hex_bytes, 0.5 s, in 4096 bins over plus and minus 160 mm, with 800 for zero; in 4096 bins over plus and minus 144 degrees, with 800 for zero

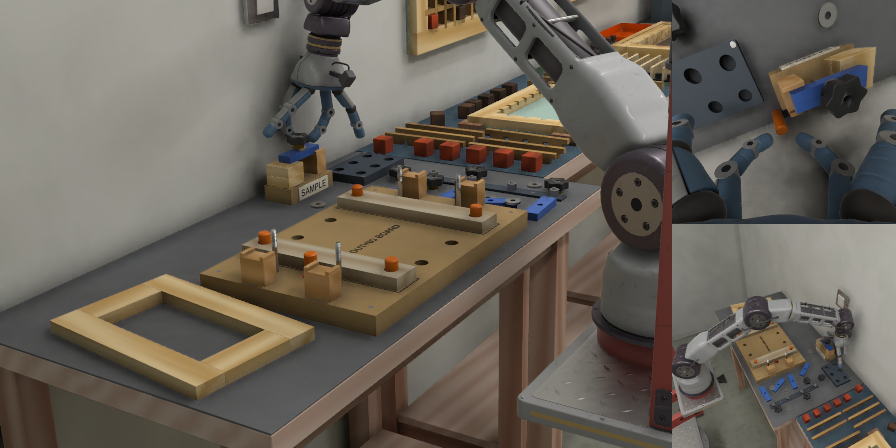R -69 479 1784, -21 98 -5, -76 -19 -62, 126, tips 18 -99 131, 18 103 128, -18 22 146, -18 -21 146. Base. Camera 531, -2 34 94, 100 5 0

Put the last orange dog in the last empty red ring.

7FF7EE88680080080000080D7F87FB800800800800800800800800800800800800
